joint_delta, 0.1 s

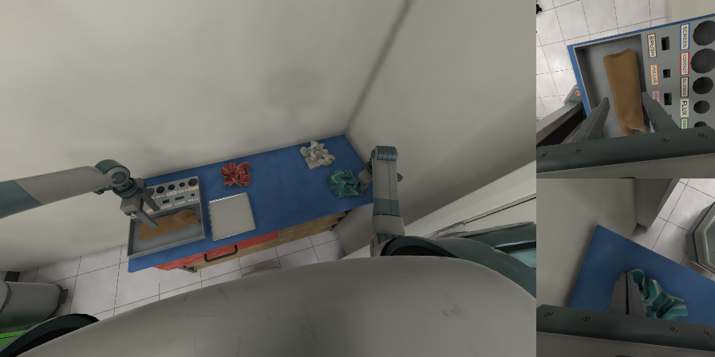R joints 7 19 22 88 8 -99 -44, 464 -559 804, 0 -14 -99, -36 93 -13, 2. L joints 70 55 -108 97 81 -64 -42, 487 380 872, -17 -1 -98, 98 7 -17, 67. Torso joints 900. Base. Head -12 58. Camera 123 -14 1610, 51 -11 -85, -21 -98 0

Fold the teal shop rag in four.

R500492516551498465529501 L514509504569451496573500
